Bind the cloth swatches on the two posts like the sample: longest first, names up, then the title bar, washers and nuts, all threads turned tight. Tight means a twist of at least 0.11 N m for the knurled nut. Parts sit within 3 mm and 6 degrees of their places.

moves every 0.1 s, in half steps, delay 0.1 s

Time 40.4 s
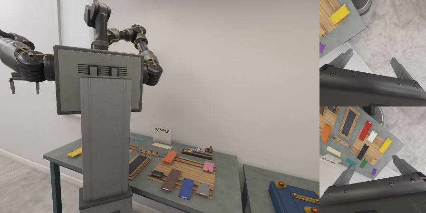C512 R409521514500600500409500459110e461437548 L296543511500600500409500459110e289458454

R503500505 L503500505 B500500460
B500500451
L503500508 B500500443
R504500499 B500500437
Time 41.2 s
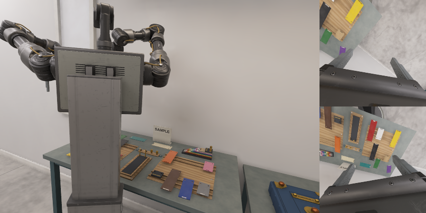C512 R436521519500600500400500492110e498437533 L328543554500600500400500492110e303458506

B500500418
L502500499 B500500420
B500500423
B500500428
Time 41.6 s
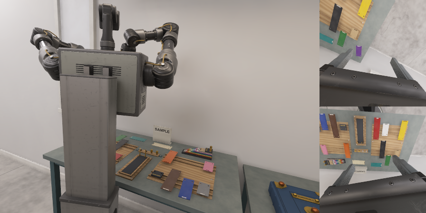C512 R453521518500600500401500513110e514437521 L355543576500600500401500513110e318458529

B500500433
B500500441
L497500499 B500500448
L497500499 B500500457
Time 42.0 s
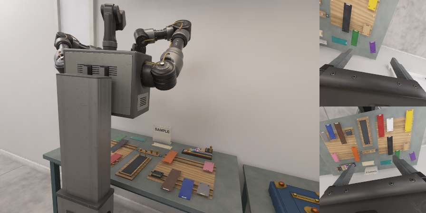C512 R469521512500600500406500535110e531437500 L387543590500600500406500534110e342458555

B500500467
L496500498 B500500478
B500500489
R496500501 L494500499
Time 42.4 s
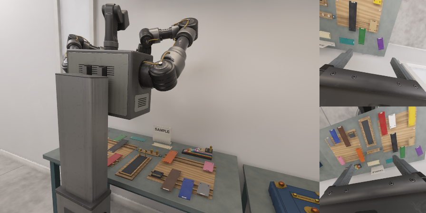C512 R476521509500600500410500543110e535437493 L400543594500600500410500543110e351458562

hold
hold
hold
hold
